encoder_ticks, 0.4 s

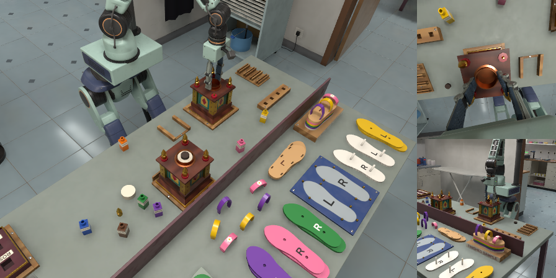R joints -38 18 -13 120 6 42 14, 388 182 945, 0 0 -100, 13 -99 0, 58. Torso joints 354. Base. Camera 1031 -617 1746, -41 52 -75, 73 68 6
1615,2252,1904,3416,2116,2531,2209,58,354,0,0,2048

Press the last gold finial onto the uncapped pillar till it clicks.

1615,2252,1904,3416,2116,2531,2209,71,354,0,0,2048
